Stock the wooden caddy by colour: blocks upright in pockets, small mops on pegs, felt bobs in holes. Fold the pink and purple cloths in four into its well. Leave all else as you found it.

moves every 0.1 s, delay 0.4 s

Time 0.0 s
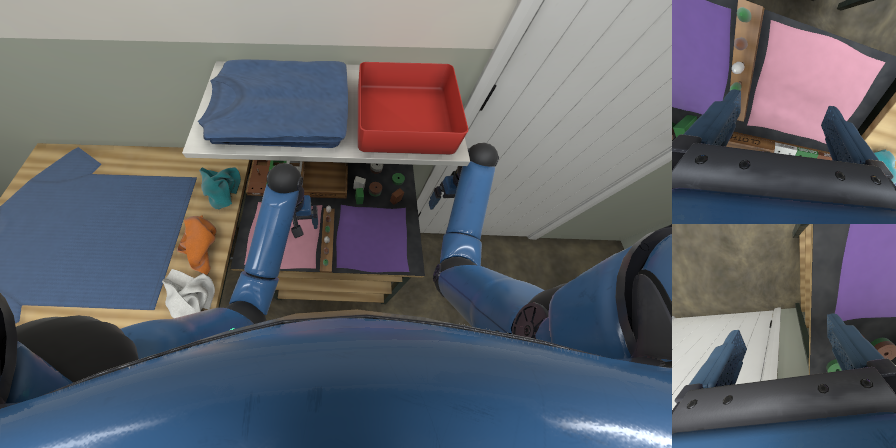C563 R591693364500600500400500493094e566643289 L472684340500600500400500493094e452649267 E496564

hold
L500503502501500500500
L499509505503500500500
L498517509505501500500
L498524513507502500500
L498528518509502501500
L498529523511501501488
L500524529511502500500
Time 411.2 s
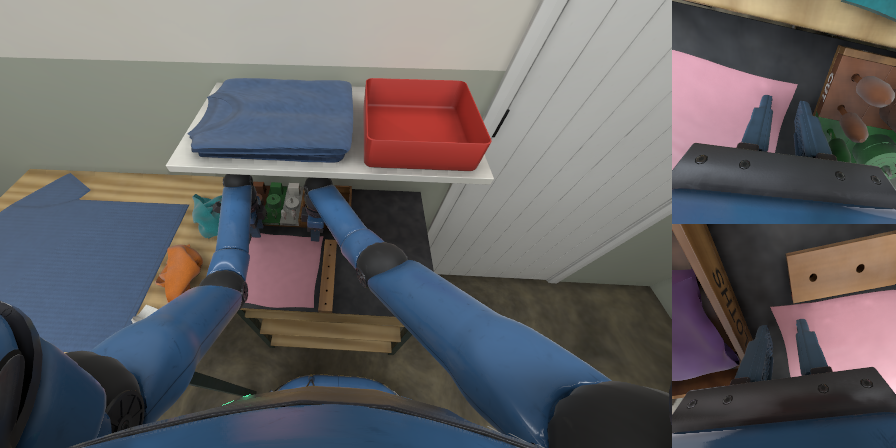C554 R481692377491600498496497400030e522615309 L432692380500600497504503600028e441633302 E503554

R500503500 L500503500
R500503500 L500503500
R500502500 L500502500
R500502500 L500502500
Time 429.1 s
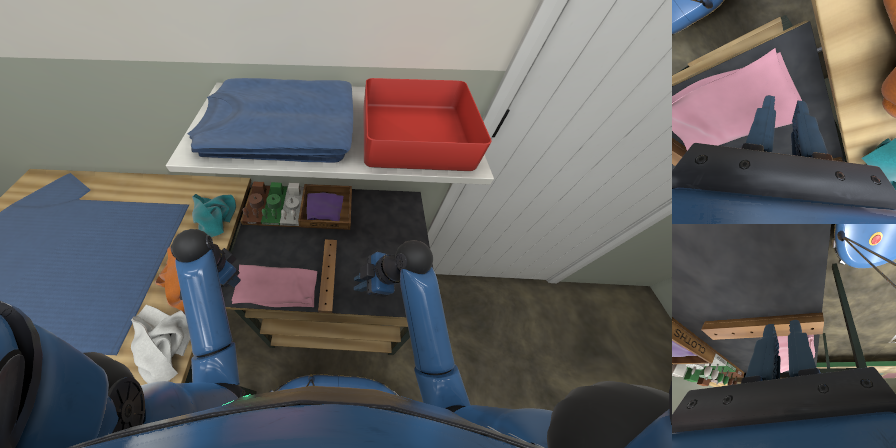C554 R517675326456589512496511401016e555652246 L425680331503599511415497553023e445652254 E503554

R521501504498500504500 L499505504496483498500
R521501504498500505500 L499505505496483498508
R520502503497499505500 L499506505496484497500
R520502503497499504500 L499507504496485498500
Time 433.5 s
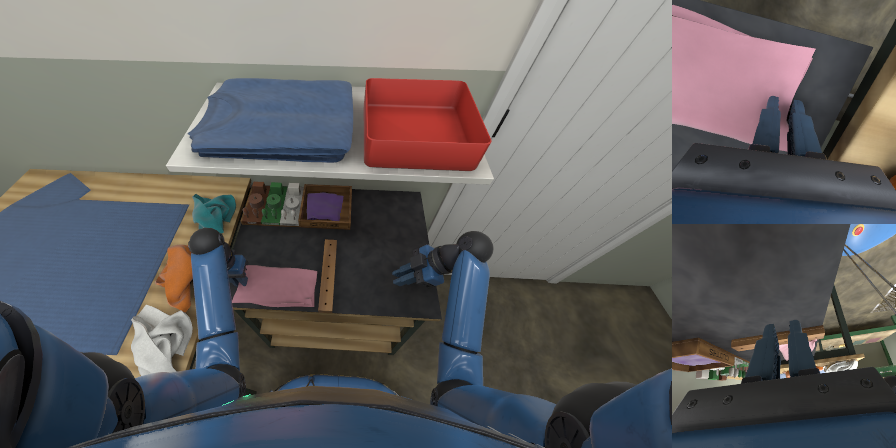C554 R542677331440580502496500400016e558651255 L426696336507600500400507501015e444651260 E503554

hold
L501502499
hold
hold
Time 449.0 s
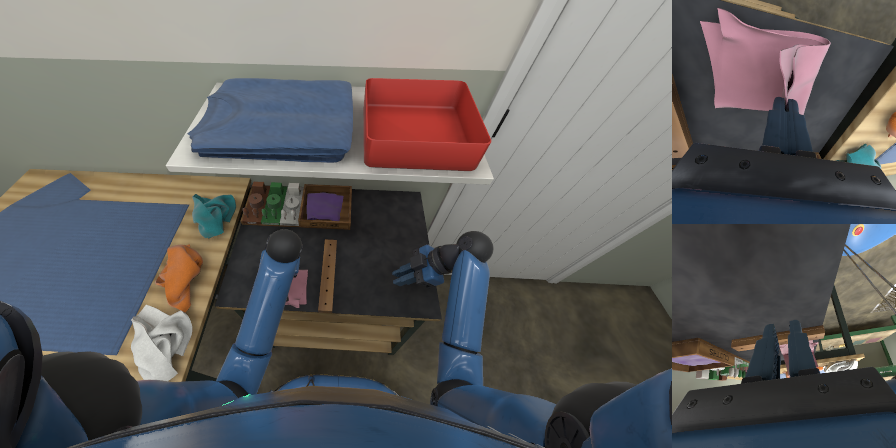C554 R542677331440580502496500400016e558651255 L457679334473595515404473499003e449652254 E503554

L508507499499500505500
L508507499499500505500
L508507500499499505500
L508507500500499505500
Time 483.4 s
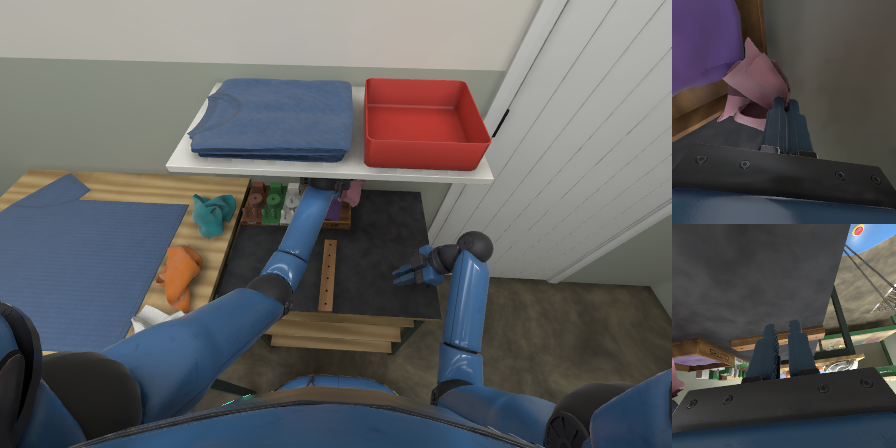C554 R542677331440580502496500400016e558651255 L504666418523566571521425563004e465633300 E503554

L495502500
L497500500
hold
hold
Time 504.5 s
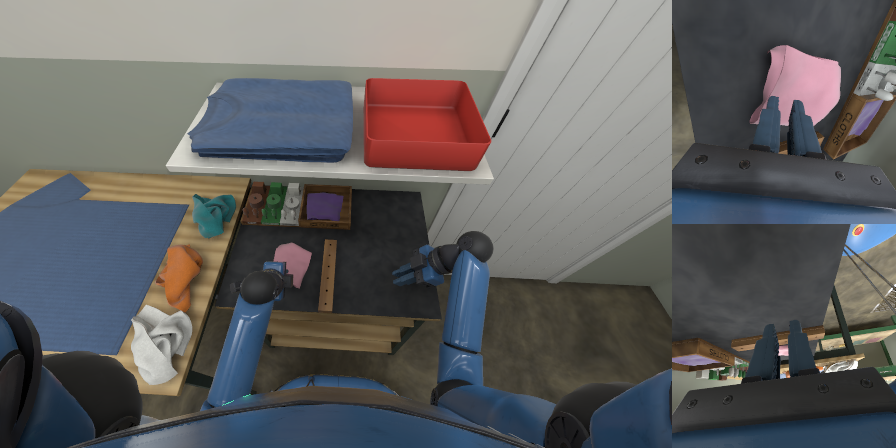C554 R542677331440580502496500400016e558651255 L460684336502585552503448585015e443650229 E503554

L501491511488500501500
L501492512489500501504
L500494513489500500500
L500496514490500500504
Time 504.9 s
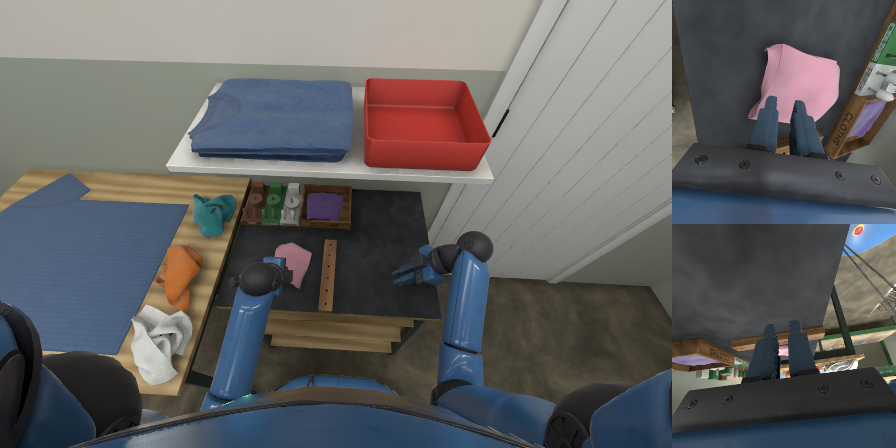C554 R542676331440580504494500400016e557651255 L461681339503589546505454589023e444651237 E503554

L501498515491500501500
L501500515491500501503
L501501515492500500500
L501501515493500500503
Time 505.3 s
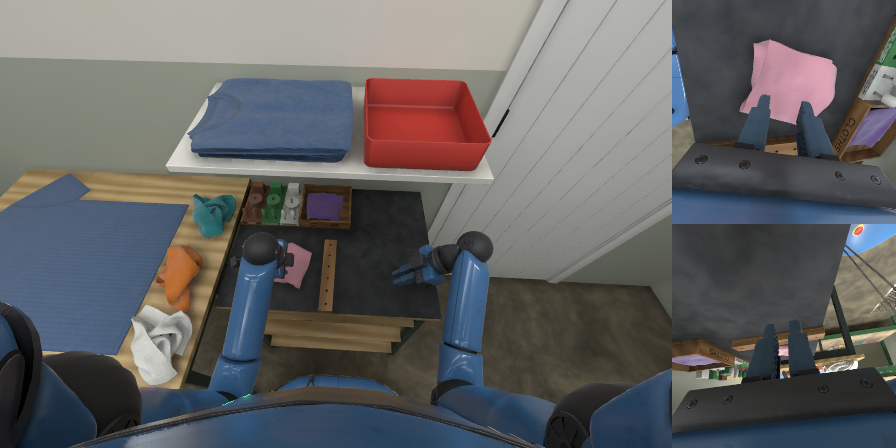C554 R542677331440580502496500400016e558651255 L460678343501595530504470595033e448652252 E503554

L501502515493500501500
L500502515493500501500
L500501512494500500500
L500501508496500500500
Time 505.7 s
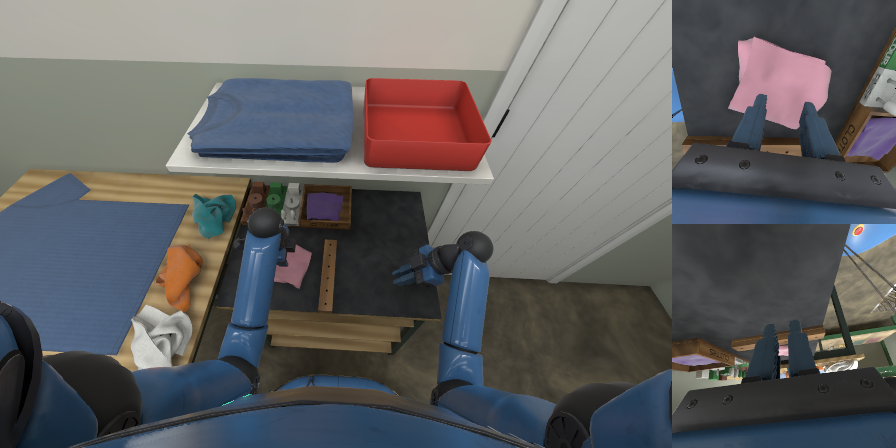C554 R542677331440580502496500400016e558651255 L461678349501598517504483598040e450650266 E503554

L500500504498500500500
hold
hold
hold
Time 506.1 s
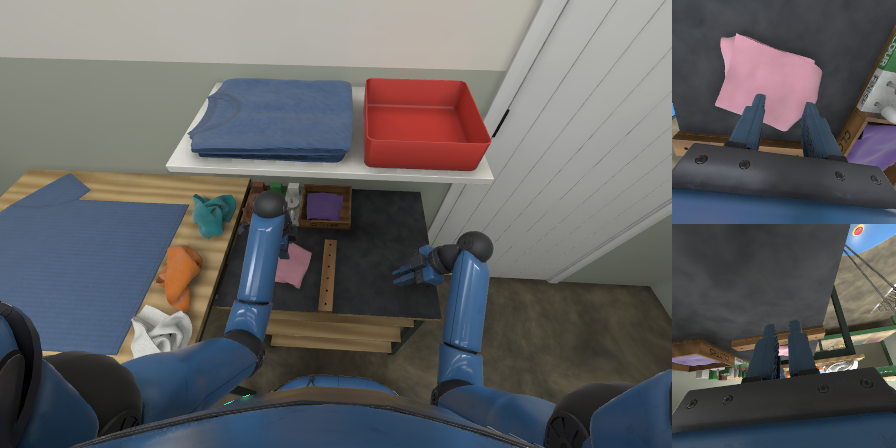C554 R542677331440580502496500400016e558651255 L461679356500600507504493600043e451647277 E503554

L500501496500501500500
L499502492500503500497
L498503488501504500500
L498503486501505500500
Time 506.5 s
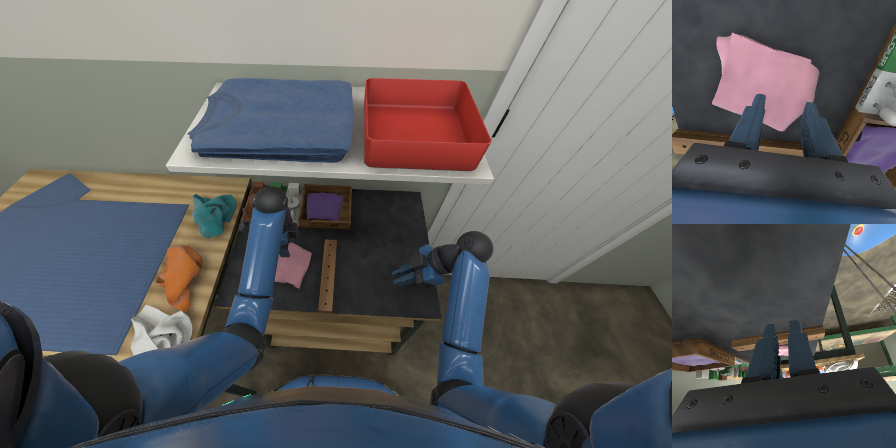C554 R542677331440580502496500400016e558651255 L461679357500600505504495600043e451646279 E503554

L498503484501506500500
L498503484500506500496
L498504484500506500500
L498505484501506500500
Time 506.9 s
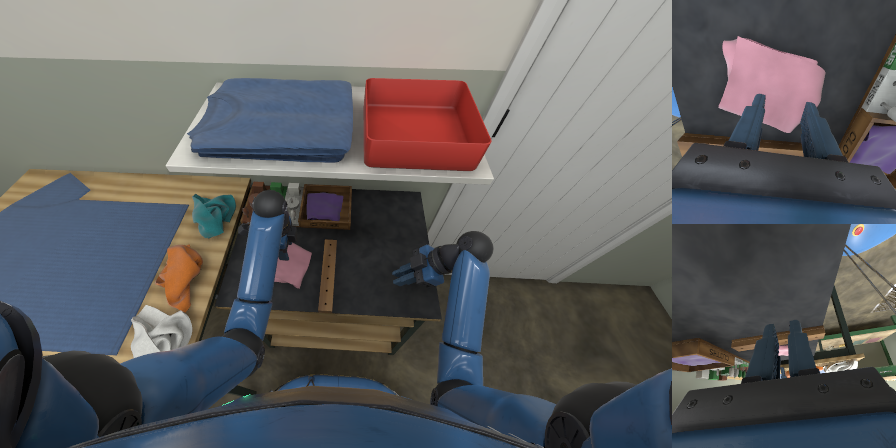C554 R542677331440580502496500400016e558651255 L460680354500600506508494600043e451648275 E503554

L498506484501506500500
L499507485500506500500
L499508486499505500500
L500509486500505500500
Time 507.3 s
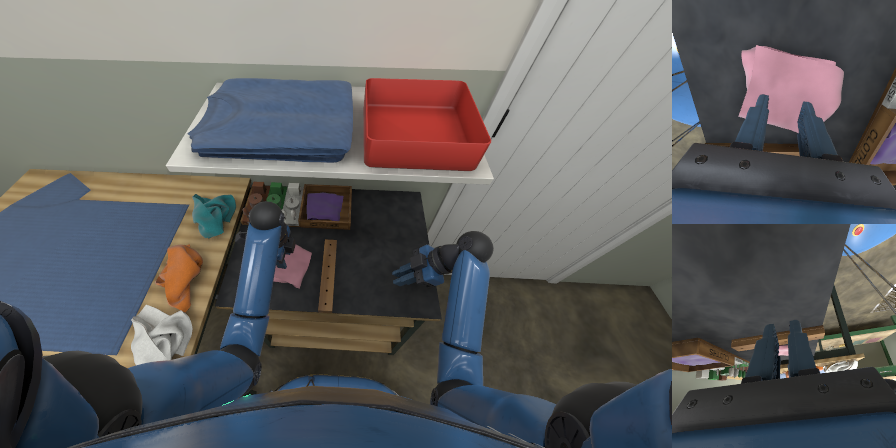C554 R542677331440580502496500400016e558651255 L460682346501600507518493598036e450650266 E503554

L500507489500504500500
L500505492500503500500
L500502496
hold
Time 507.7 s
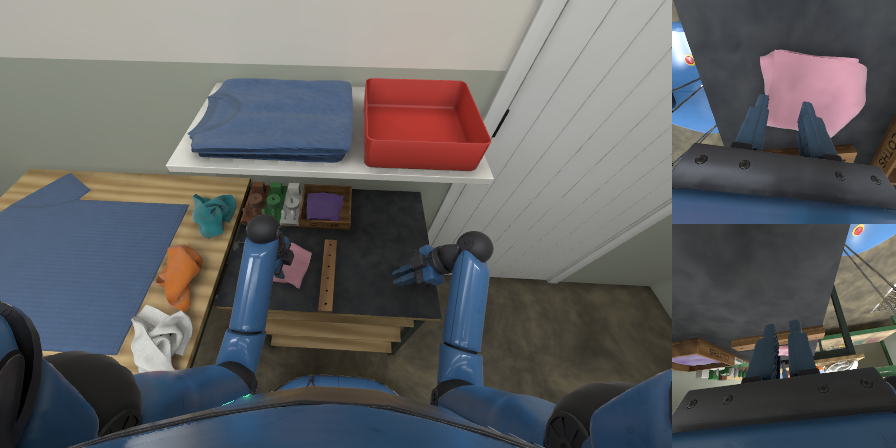C554 R542677331440580502496500400016e558651255 L459685340501600507525493597036e449651261 E503554

hold
L499501500502499499500
L499503500504499498500
L499504500506499498500
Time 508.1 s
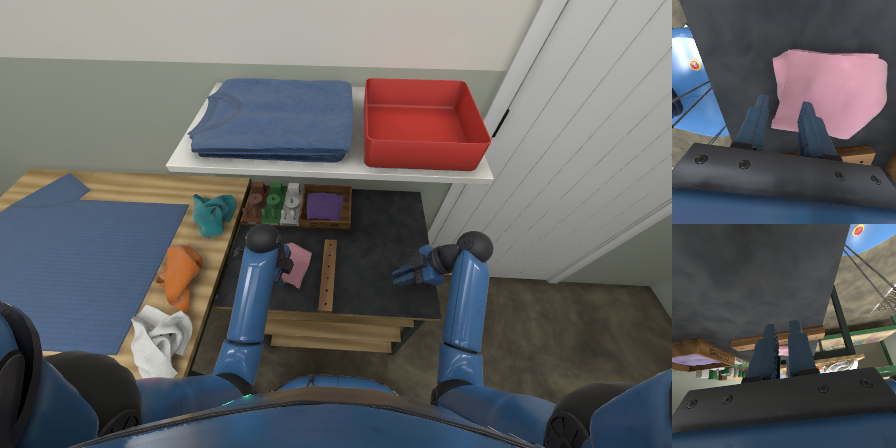C554 R542677331440580502496500400016e558651255 L459687337502600507530493595036e448652257 E503554

L500503501508498498500
L500504500508498498500
L499504500508498498500
L499504501508498498500
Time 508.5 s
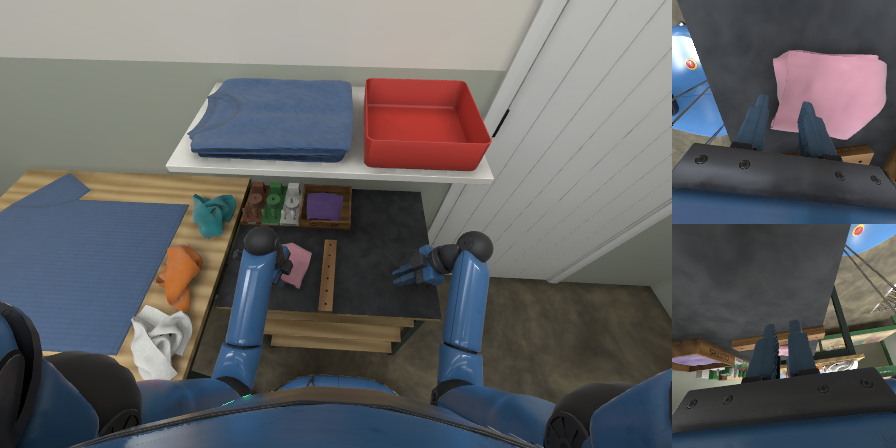C554 R542677331440580502496500400016e558651255 L459688337503599511528488595036e448652253 E503554

L499503501508498498500
L499503500507499498500
L500503500505499498500
L500503500503499499500
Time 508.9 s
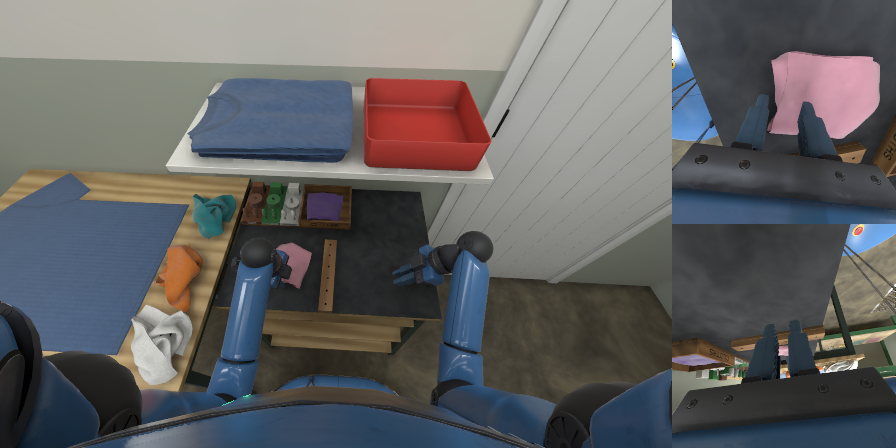C554 R542677331440580502496500400016e558651255 L459689337505597522526478594036e447652247 E503554

L500503501
L500504500
L500504500
L500504500
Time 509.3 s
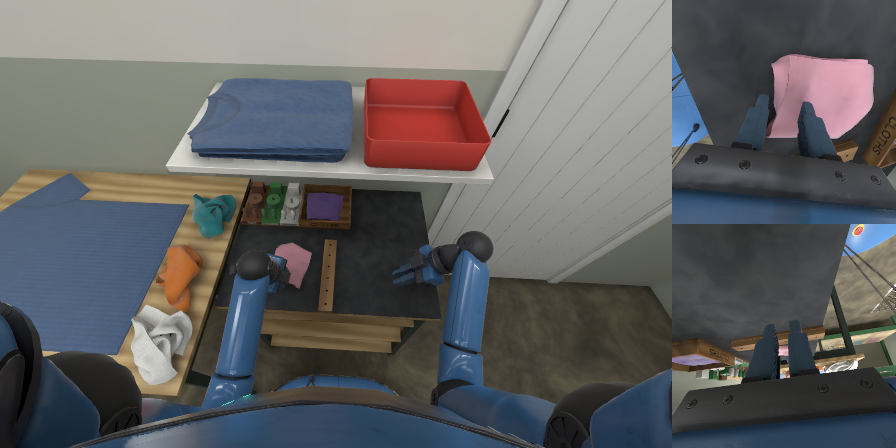C554 R542677331440580502496500400016e558651255 L459691337508595531523468592036e447652241 E503554

L500504501501500500500
L500504501
L500503500
hold
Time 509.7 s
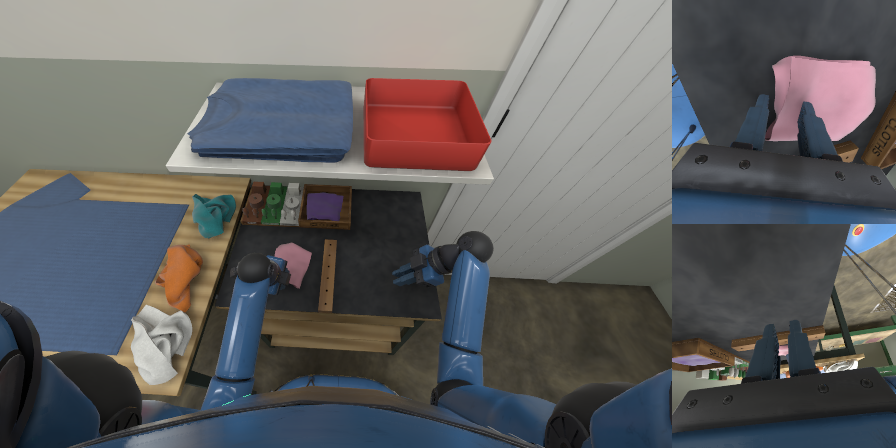C554 R542677331440580502496500400016e558651255 L459693337508594532522467592036e446652240 E503554

L500501500
hold
hold
L500501500501500499495
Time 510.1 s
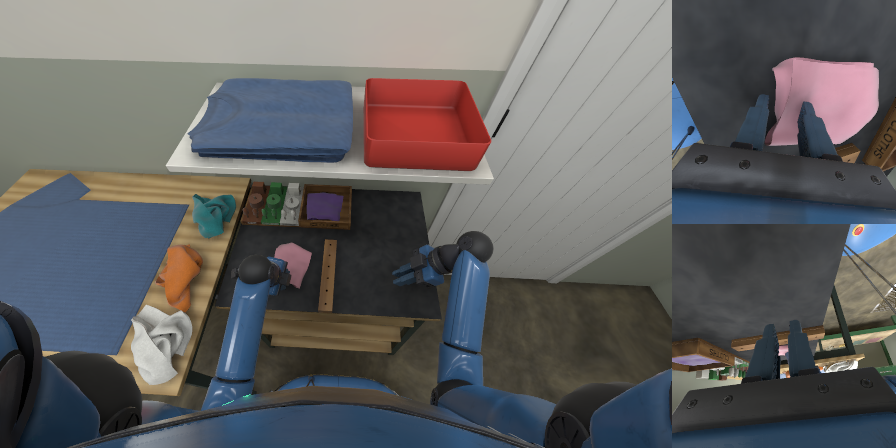C554 R542677331440580502496500400016e558651255 L459694338508594533522466591036e446652240 E503554

L500501501502500499490
L501501502504500499500
L501501503506500499484
L501501505507500498500
L501499504507500498493
L501498502506500498500
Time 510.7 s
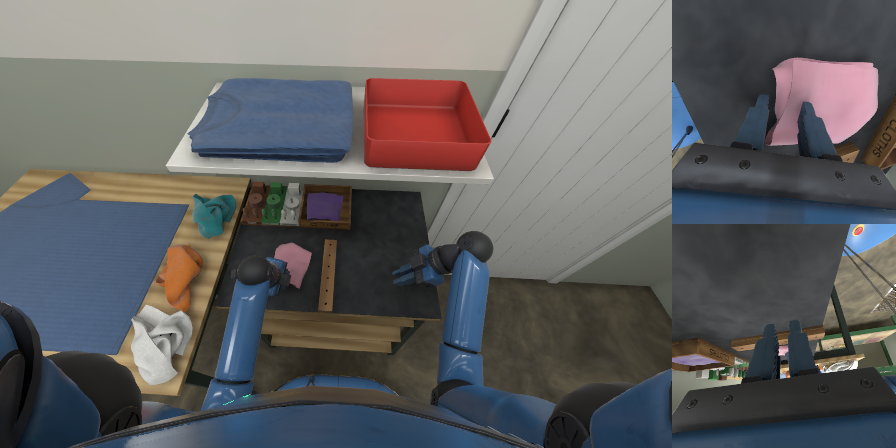C554 R542677331440580502496500400016e558651255 L459694338508594534522465591036e446652239 E503554

L501498502504500499500
L500499502502500500500
L500499502501500500500
hold
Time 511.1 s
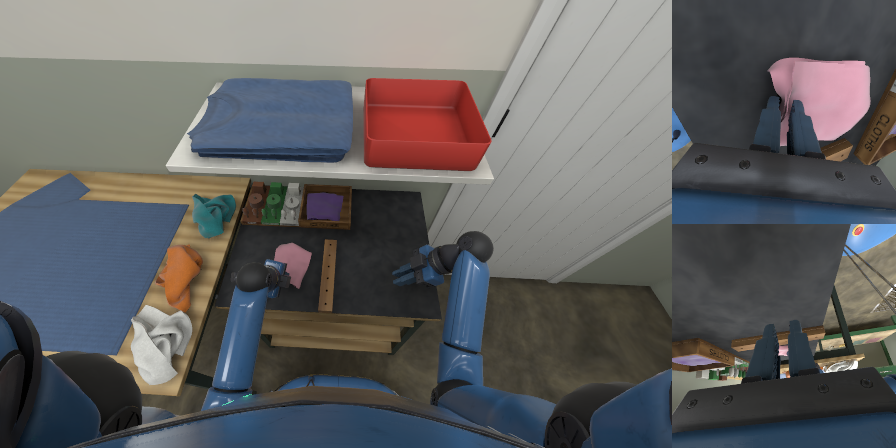C554 R542677331440580502496500400016e558651255 L459694339510590543521456587014e446651235 E503554

hold
hold
L500500500500500500496
L500499501500500500493
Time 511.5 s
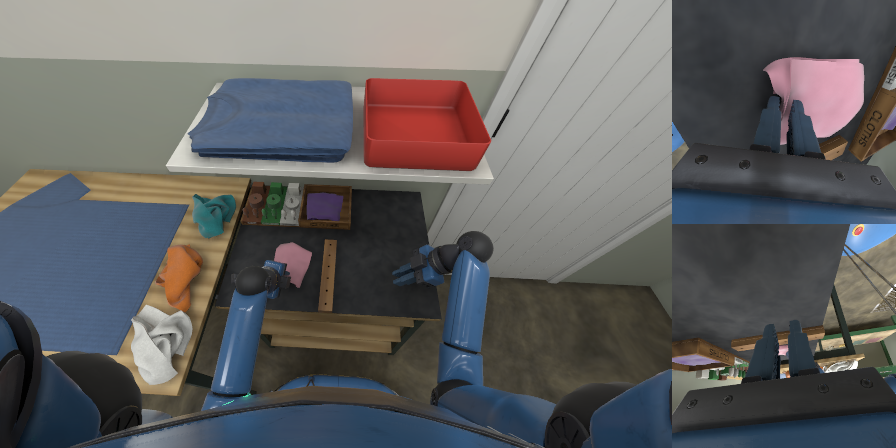C554 R542676331440580503494500400016e557651255 L460693341512588546522452585014e445651235 E503554

L501499502500500500493
L501499502500500500494
L500499501500500500495
L500499501
hold
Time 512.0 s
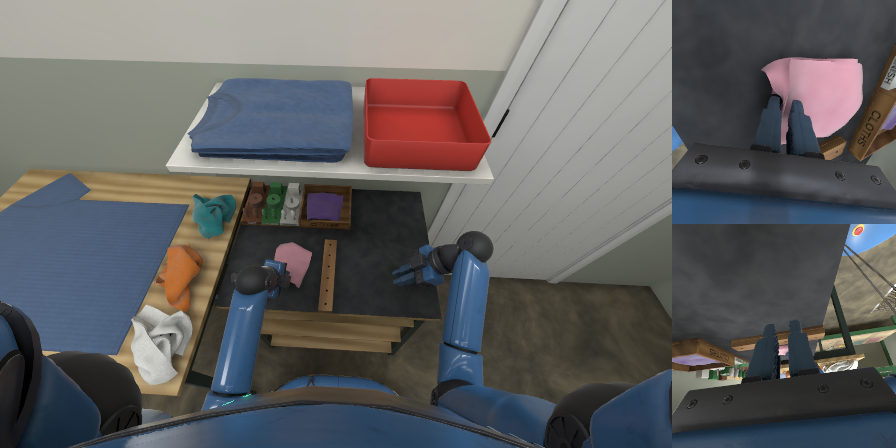C554 R542677331440580502496500400016e558651255 L459694340511588546521452585006e446651234 E503554

L500499501
hold
hold
hold
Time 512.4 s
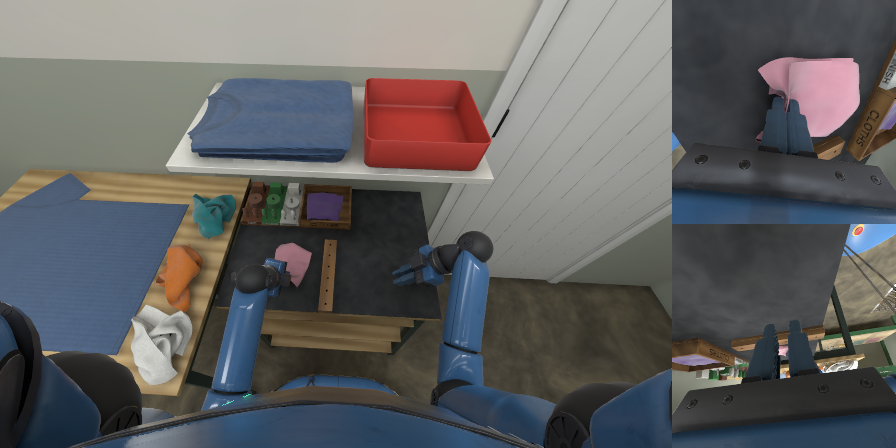C554 R542677331440580502496500400016e558651255 L459693341511588546521452585003e446651235 E503554

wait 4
L500499500
L500498500
L500497500
L500496500501500500500
L501496500
L501497500
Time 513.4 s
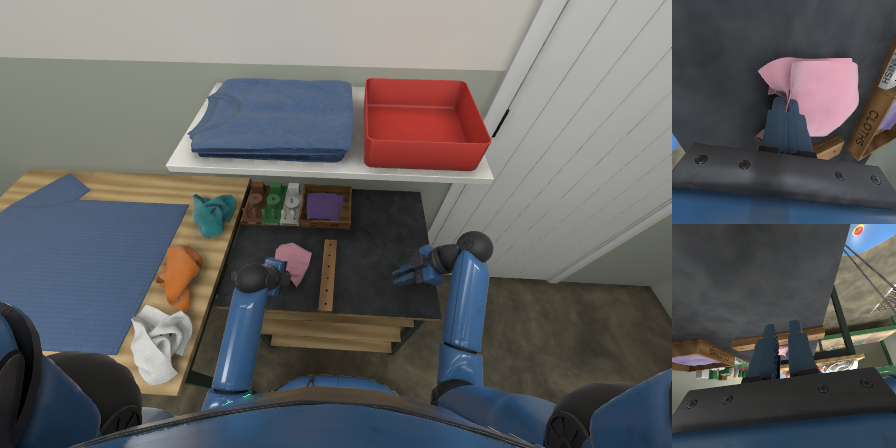C554 R542677331440580502496500400016e558651255 L459693341511588546521452585003e446651235 E503554

L500497501
L500497501
L500497500501500499500
L500497500
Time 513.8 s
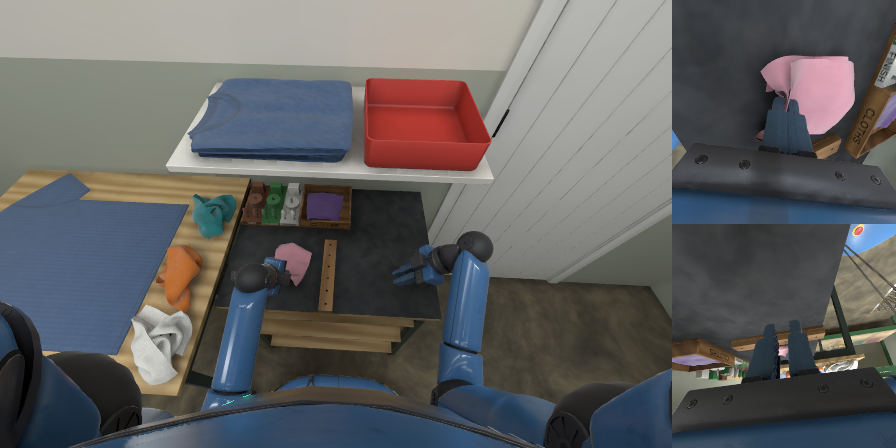C554 R542677331440580502496500400016e558651255 L460692341511587547521452585003e446651235 E503554

L500497500
L500496500
L500496501501500500500
L501495503
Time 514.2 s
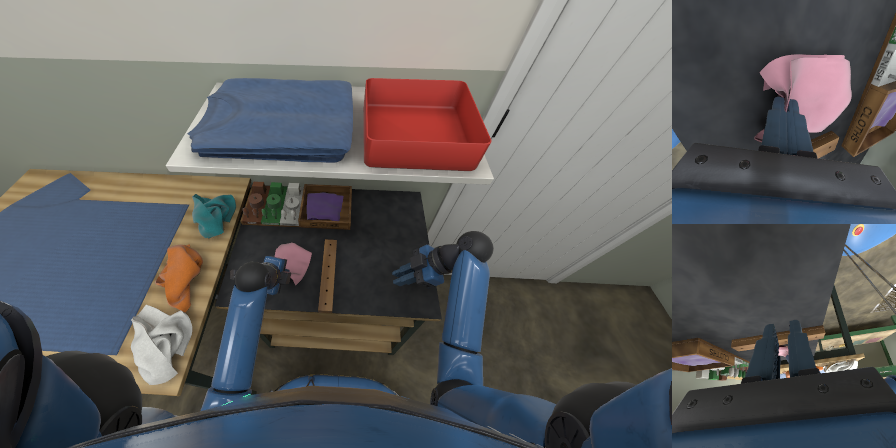C554 R542677331440580502496500400016e558651255 L460690341512587548521451585003e446651235 E503554

L501493504502500500500
L502491505
L502490505503500499500
L502490505503500499500
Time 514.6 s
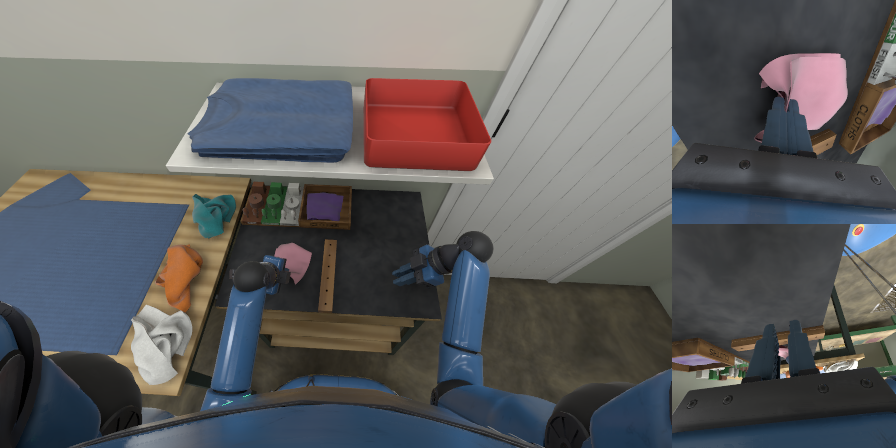C554 R542677331440580502496500400016e558651255 L460689342512587548520450584003e446651235 E503554

L502490505503500499500
L502490506
L502491506502500499500
L502491506503500499500
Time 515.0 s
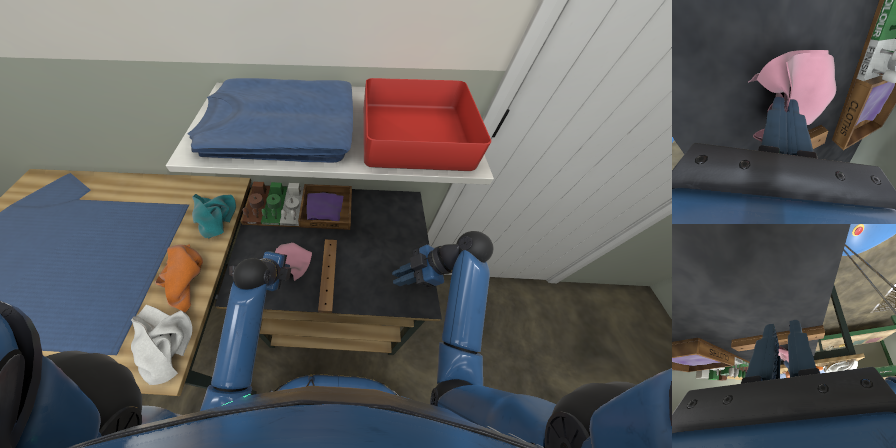C554 R542677331440580502496500400016e558651255 L460685344512585551520447582003e446651236 E503554

L502491506503500500500
L503491507503500500500
L503491507503499499500
L502491508504499499500
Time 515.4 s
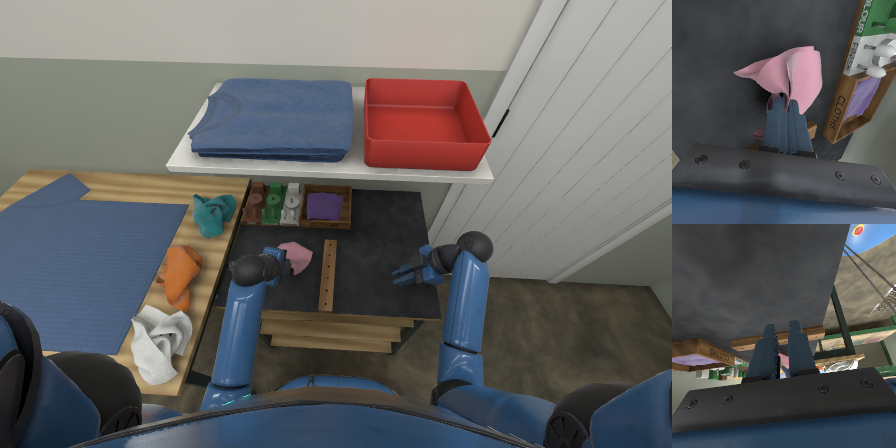C554 R542677331440580502496500400016e558651255 L461681346513583554519445581003e446652237 E503554

L502492508504499499500
L502493508504499499500
L502493509504499499500
L502493509504499499500
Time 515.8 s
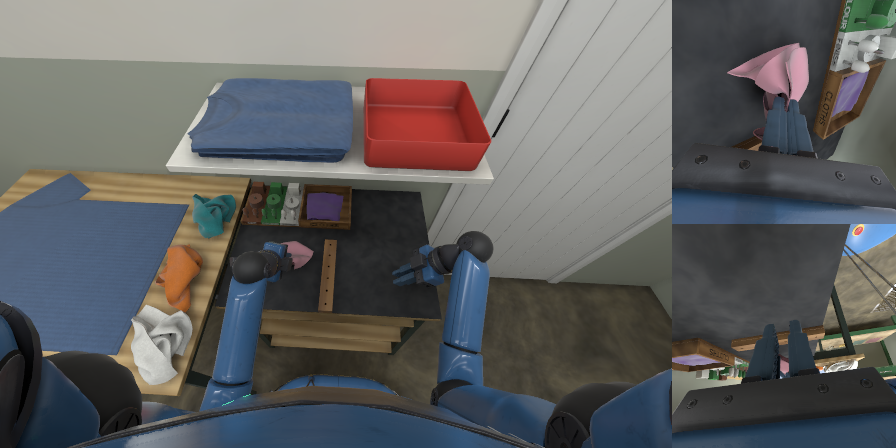C554 R542677331440580502496500400016e558651255 L462677349514581557519441579003e446652239 E503554

L503493509503499499500
L503493508503499499500
L502492508504499499500
L502493508504499499500
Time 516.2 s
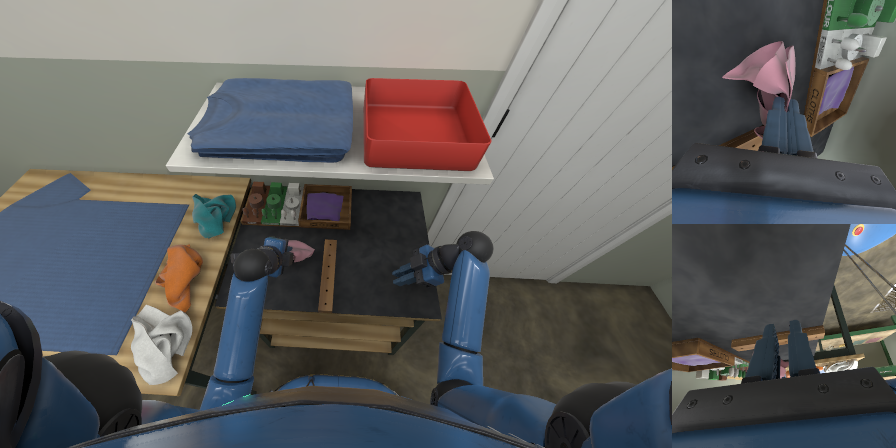C554 R542677331440580502496500400016e558651255 L463674353514577562517436575003e446652240 E503554

L502494507503499499500
L501496505502499500500
L501497503
hold
